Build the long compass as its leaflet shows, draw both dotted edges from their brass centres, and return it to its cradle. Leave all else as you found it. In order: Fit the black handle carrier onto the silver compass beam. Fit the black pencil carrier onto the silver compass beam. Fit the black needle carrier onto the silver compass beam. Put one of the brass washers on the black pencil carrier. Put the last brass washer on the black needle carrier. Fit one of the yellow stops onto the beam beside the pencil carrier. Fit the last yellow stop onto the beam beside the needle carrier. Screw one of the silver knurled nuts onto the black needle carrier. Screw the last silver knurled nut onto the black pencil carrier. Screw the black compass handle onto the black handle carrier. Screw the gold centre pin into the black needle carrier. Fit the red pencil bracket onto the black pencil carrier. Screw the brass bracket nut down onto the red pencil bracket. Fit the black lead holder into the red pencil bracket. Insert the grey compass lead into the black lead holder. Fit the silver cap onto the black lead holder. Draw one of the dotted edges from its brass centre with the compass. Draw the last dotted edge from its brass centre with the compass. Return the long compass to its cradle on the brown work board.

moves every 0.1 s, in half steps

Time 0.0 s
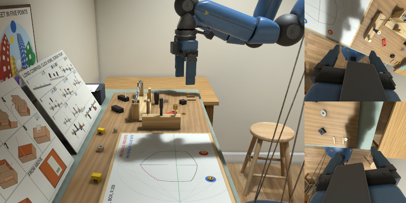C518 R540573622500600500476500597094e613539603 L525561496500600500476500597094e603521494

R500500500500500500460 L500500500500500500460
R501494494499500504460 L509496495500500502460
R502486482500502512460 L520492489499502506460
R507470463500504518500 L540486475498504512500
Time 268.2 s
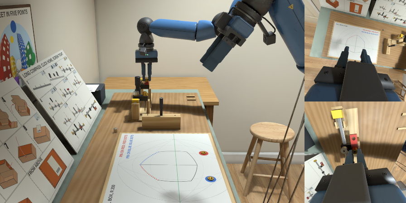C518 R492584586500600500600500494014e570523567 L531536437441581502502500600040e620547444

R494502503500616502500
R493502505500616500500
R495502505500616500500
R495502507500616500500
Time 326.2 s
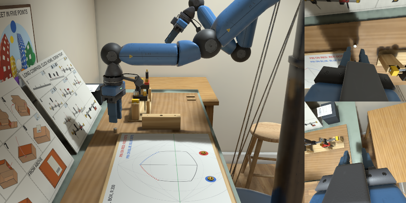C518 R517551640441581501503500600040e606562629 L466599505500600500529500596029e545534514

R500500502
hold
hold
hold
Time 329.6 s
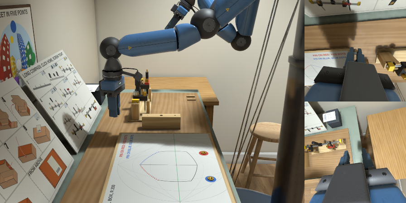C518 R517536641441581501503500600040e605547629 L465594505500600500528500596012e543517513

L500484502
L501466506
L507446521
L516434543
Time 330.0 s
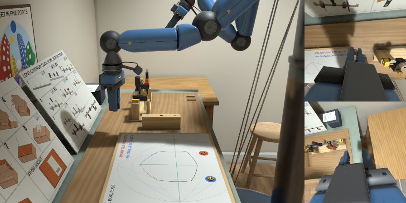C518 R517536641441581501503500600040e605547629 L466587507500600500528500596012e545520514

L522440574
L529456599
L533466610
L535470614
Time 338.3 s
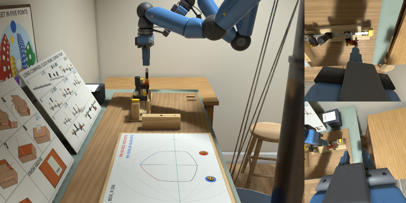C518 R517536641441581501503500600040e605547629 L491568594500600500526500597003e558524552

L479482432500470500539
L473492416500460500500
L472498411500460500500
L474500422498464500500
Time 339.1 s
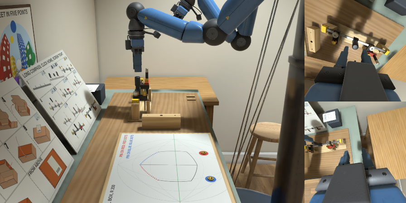C518 R517536641441581501503500600040e605547629 L483569568500600500484500599042e556527540

L500512500
hold
hold
hold
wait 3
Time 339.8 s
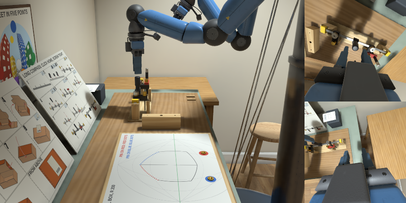C518 R517536641441581501503500600040e605547629 L483571568500600500484500599042e556527540

L500516500
L500532502500498500500
L500546500
L500554500
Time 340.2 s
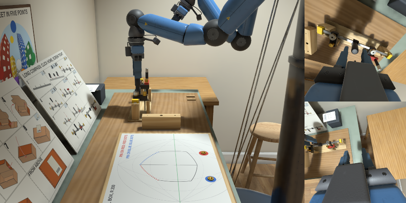C518 R517536641441581501503500600040e605547629 L483577568500600500483500599042e557528540

L502546500
L502528500
L502514500500500502500
L500504500
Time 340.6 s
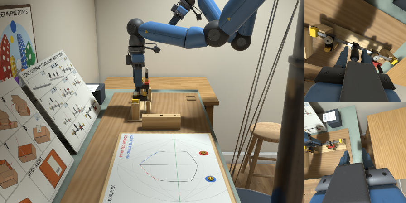C518 R517536641441581501503500600040e605547629 L483584568500600500483500599042e558528540

hold
L500498500500500500460
L500498500500500500460
L500498500500500500460
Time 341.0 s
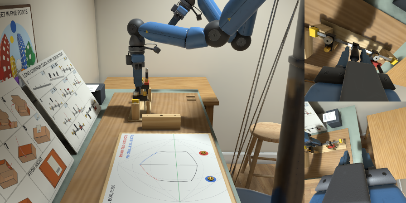C518 R517536641441581501503500600040e605547629 L483584568500600500483500599030e558528540

L500500500500500500463
L500500500
hold
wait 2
L500486500
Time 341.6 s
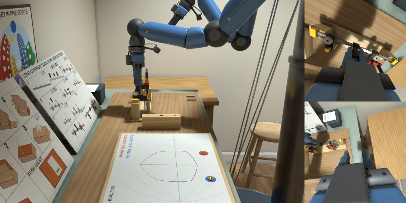C518 R517536641441581501503500600040e605547629 L483584568500600500483500599023e558528540

L500466500502500502500
L498436502503500506500
L498412500503500508500
L498402498504498513500
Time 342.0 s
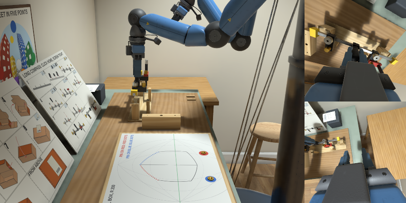C518 R517536641441581501503500600040e605547629 L482572568496600501483498599023e559529540

L501408494506496515500
L507430481506490513500
L511452463507480509500
L519478436505466507500
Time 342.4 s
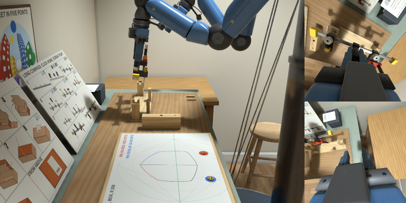C518 R517536641441581501503500600040e605547629 L484556564485599505475492596023e561531537

L528498415505456505500
L534510402506450503500
L536512400506446503500
L536514400506446503500
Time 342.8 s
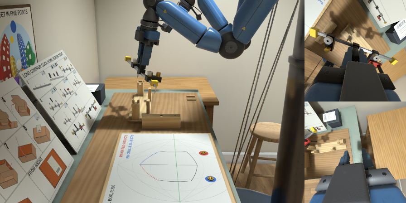C518 R517536640441581501503500600040e605547629 L490557543481598503442486580023e571538528

L536514400506448503500
L534514398506448503500
L534514398506446501500
L536514398506446499500
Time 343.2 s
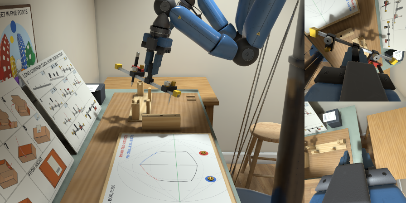C518 R517536641441581501503500600040e605547629 L498561521479598499415482549023e581542520

L538514400504446499500
L538514400504446499500
L536512398504448499500
L536512398505448497500
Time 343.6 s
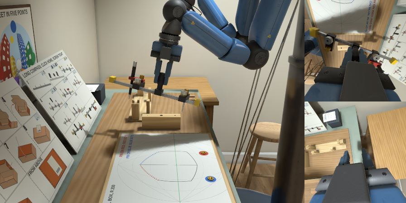C518 R517536641441581501503500600040e605547629 L506565498481598495402482510023e587544515

L538514400505446497500
L538514400505446497500
L538514400507448495500
L538512400507448495500
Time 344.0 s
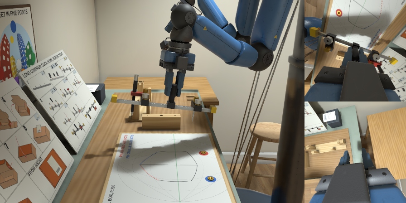C518 R517536641441581501503500600040e605547629 L515568476487599493406486469023e588544510

L538514400505446497500
L536512400505446497500
L536512402505448497500
L535510408505452497500
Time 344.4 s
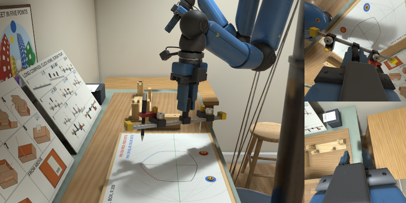C518 R517536640441581501503500600040e605547629 L523572454493600494426491433023e586542502

L531512422506458497500
L522518441505468497500
L515526462503478496500
L506524483503488496500
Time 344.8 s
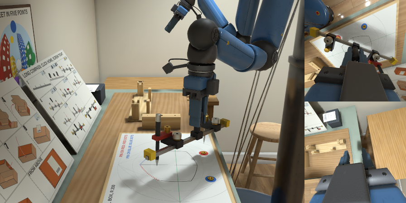C518 R517536640441581501503500600040e605547629 L529577440498600497445496416023e585540496

L503518496
L500508500
L500502500500500500500
hold
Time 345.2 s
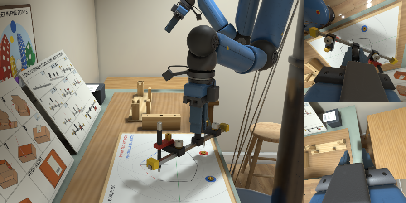C518 R517536641441581501503500600040e605547629 L529580439499600498447497415023e585540495

hold
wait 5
L502496502
hold
hold
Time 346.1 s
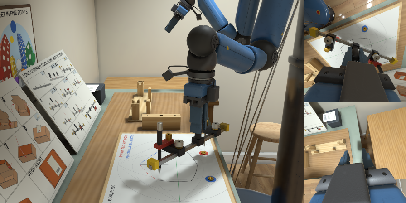C518 R517536640441581501503500600040e605547629 L529580439499600498447498415023e585540495

L500496500
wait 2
L500502500502502502500
L500508498
L500512498
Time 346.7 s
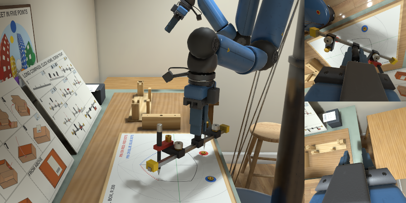C518 R517536640441581501503500600040e605547629 L529581439499600499446498416023e585540495

L500510500
L500508500
L500506500
L500506500502500500500
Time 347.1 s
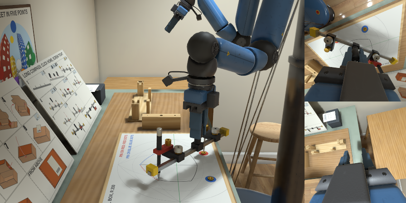C518 R517536641441581501503500600040e605547629 L529583439499600499446498416023e585540495

L498508498504500499500
L498508498502500498500
hold
L500506502
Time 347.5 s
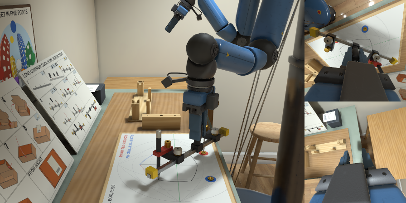C518 R517536641441580501503500600040e606547629 L528584438499600501446500416023e584539494

L498506502498502498500
L495506503498504498500
L495508503500508500500
L494508503500510500500
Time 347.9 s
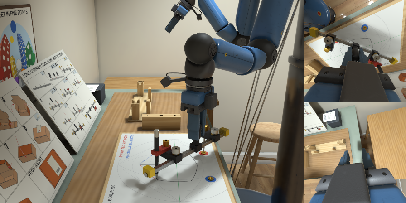C518 R517536641441580501503500600040e606547629 L528584438499600501443500418023e583539494

L493508505500510500500
L493506505500510500500
L493506505500512500500
L493506505498512498500
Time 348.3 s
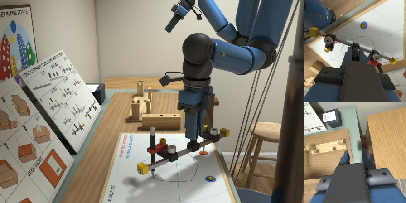C518 R517536641441580501503500600040e606547629 L526584439499600501437500423023e583539493

L493506505498510498500
L493506507500510500500
L493508507500512500500
L493508507500512500500
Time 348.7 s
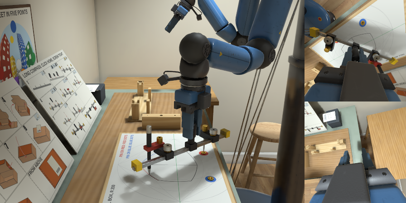C518 R517536641441580501503500600040e605547629 L524584440500600501431500428023e582539494

L493506505500512500500
L493506507498510500500
L493506507498510500500
L493508507500512500500
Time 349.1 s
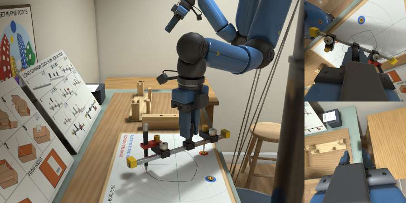C518 R517536641441580501503500600040e605547629 L523584441500600501426500433023e581539494

L493508507500512500500
L493506507500510500500
L495506507500510500500
L495506507500512500500
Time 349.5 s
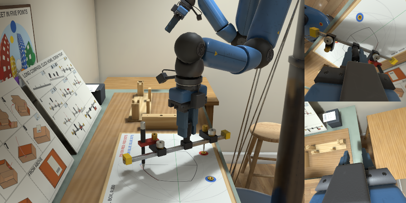C518 R517536641441580501503500600040e605547629 L522584442500600501421500439023e581538494

L495506507498512500500
L495506507498510500500
L495508507500510500500
L495508507500512500500
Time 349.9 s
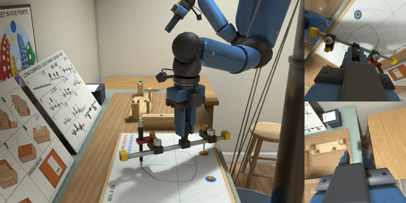C518 R517536641441580501503500600040e605547629 L520584444500600501416500445023e580538494

L495508507500512500500
L495506505498508500500
L497506506498506500500
L499504504
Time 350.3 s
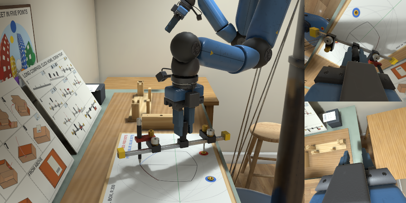C518 R517536641441580501503500600040e605547629 L520584445500600501413500450023e580538495

L502502502498502502500
L504496503497500504500
L506490503497500506500
L504478503
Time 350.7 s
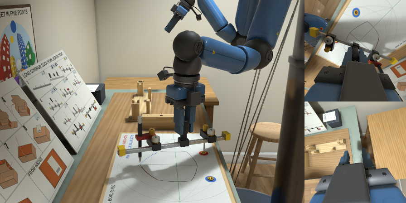C518 R517536640441581501503500600040e605547629 L520583445498600499413498450023e582539496

L502470500
L500480500
L500492500
hold
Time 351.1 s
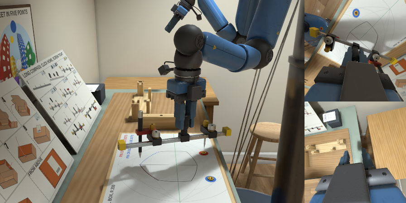C518 R517536641441580501503500600040e605547629 L520580445497600499413497450023e581539496

hold
L497496492502510500500
L493492479502524500500
L488488458500540500500
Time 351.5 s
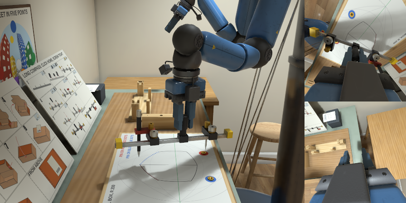C518 R517536641441581501503500600040e605547629 L519579442498600500408498462023e580538494

L484486441500554500500
L481484435500560502500
L482486439500560502500
L487494452500548502500
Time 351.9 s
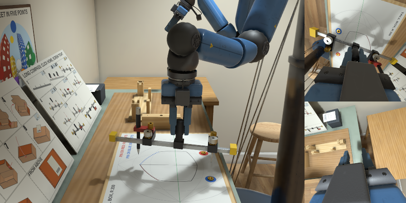C518 R517536640441581501503500600040e605547629 L515577428498600501400498505023e573531484

L489500464500534502500
L495508481498520500500
L499512494498508500500
L500508500
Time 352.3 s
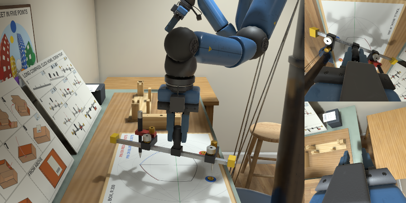C518 R517536640441581501503500600040e605547629 L514579424498600501402498518023e571528480

hold
L502498502
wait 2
L500496500
hold
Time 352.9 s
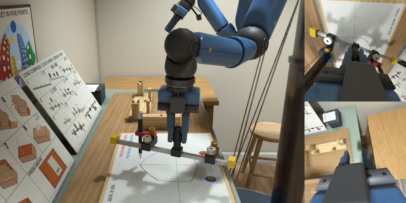C518 R517536640441581501503500600040e605547629 L514580424498600501402498518023e571528481

hold
L500504500
L500510500502500502500
L500512500
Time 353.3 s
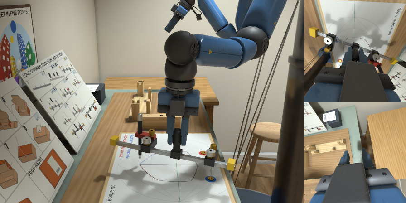C518 R517536640441581501503500600040e605547629 L514581424497600501402497518023e571528480

L500510500
L500508502
L500506502
L498506502498500498500
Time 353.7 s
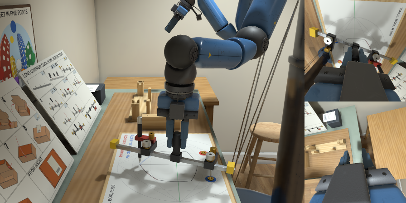C518 R517536641441580501503500600040e605547629 L514583424498600501402498518023e571528480

L497510504499500496500
L498510502
L500508502
L502508502500502500500
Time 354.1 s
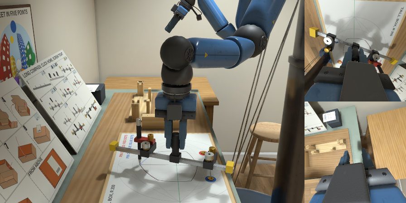C518 R517536641441580501503500600040e606547629 L513584424500600500402500518023e570527480

L501508504
L501508506500504502500
L501508508500508502500
L503508508500510500500
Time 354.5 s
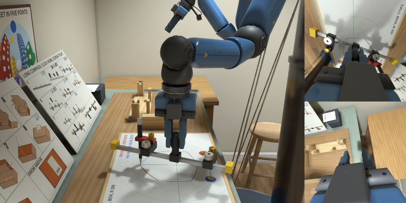C518 R517536641441580501503500600040e606547629 L513584425500600500402500522023e570528481

L503508508502510500500
L503508510502512500500
L503508510500512500500
L503508510500510502500
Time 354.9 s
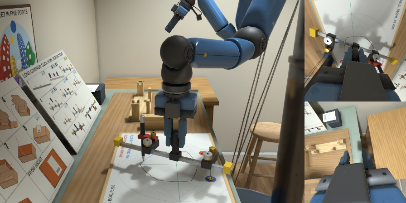C518 R517536641441580501503500600040e606547629 L513584427500600500404500529023e570529482

L503508510500510502500
L503508510500512500500
L503508510500512500500
L503508508500510502500
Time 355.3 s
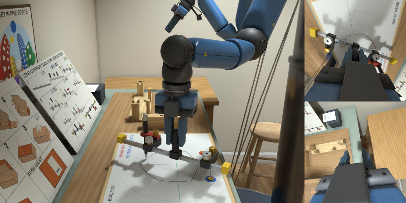C518 R517536641441580501503500600040e605547629 L513584429500600500407500537023e571530483

L503508508502512500500
L503508510502512500500
L503508508500510502500
L505508509500510502500
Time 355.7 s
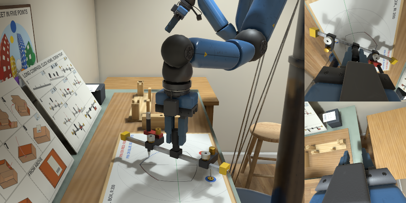C518 R517536641441580501503500600040e605547629 L514584430500600500410500544023e572531484

L505508511500512502500
L505508511500512502500
L505508509502512500500
L503508508502512500500
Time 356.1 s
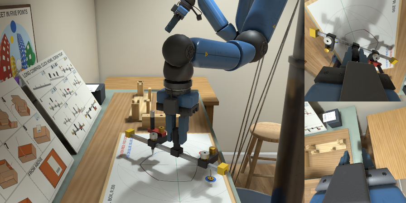C518 R517536641441580501503500600040e605547629 L514584432500600500414500551023e573532486

L503508508500510500500
L505508509500510502500
L505508509500512502500
L505508509500512502500
